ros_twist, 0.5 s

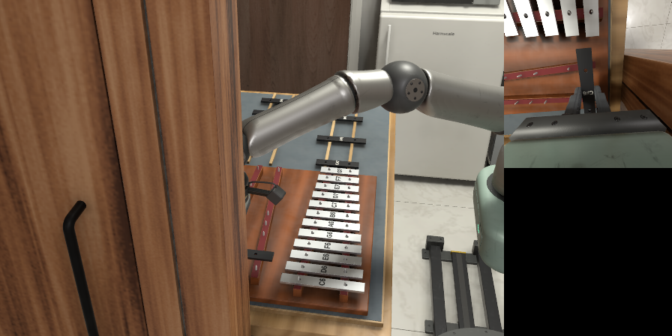R 623 403 953, 0 0 -100, -3 100 0, 24. Base. Camera 354 1282 1714, 21 -82 -53, -97 -23 -3

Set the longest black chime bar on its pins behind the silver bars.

twist: {linear: {x: 0.000, y: 0.002, z: -0.063}, angular: {x: 0.00, y: 0.00, z: 0.00}}
gripper: {position: 0.021}
cmd_vel: {linear: {x: 0.000, y: 0.000}, angular: {z: 0.000}}
